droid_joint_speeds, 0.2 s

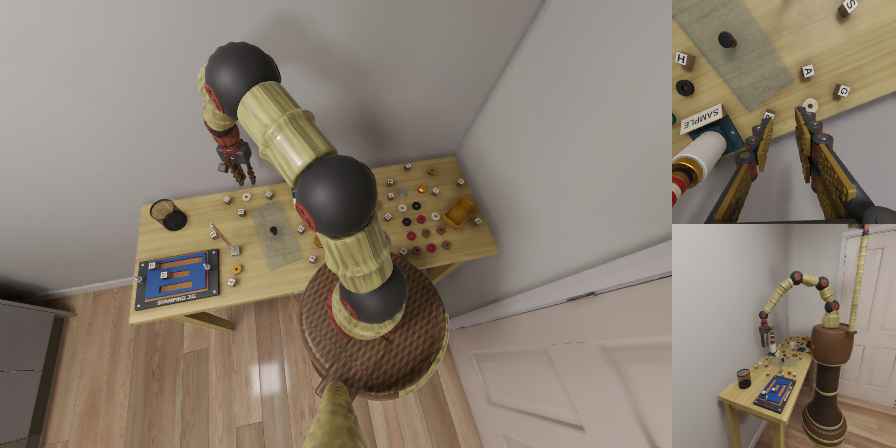R joints 13 29 39 73 1 39 48, 644 -134 191, 0 1 -100, 88 48 0, 29. Torso joints 545. Camera 19 141 1068, 26 -34 -90, -79 -62 0

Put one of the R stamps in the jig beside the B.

[0.19, 0.27, 0.05, -0.14, -0.06, -0.17, 0.58, 0.78, 0.000]
